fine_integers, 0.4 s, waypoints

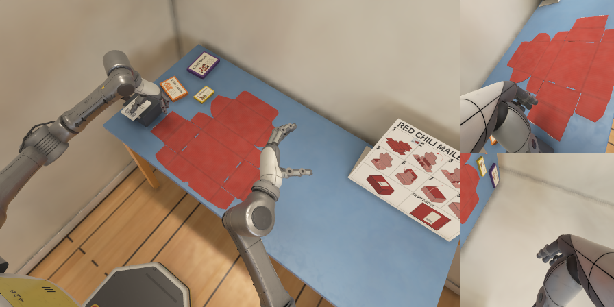R 748 -207 1197, 87 -41 -27, 48 84 26, 104, tips 9 -10 133, 25 112 135, 6 113 135, -11 113 131. L 686 351 967, -26 16 -95, -81 49 31, 104, tips 9 10 133, 25 -112 135, 6 -113 135, -11 -113 131. Base. Camera 367 -247 1828, 38 25 -89, 60 -80 3
74776,-20701,119703,6523,17320,-1189,10370,875,-1007,13304,2484,11232,13489,647,11271,13533,-1135,11311,13134,68616,35065,96699,14532,-25777,-4077,10370,876,997,13307,2487,-11244,13485,648,-11263,13530,-1136,-11323,13130,0,0,0

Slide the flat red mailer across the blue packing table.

75021,-18240,116667,8373,21521,1629,10370,877,-993,13308,2491,11221,13493,655,11266,13535,-1140,11305,13136,68621,35065,96687,14532,-25776,-4088,10370,877,991,13309,2488,-11246,13485,649,-11257,13531,-1136,-11322,13130,0,0,0
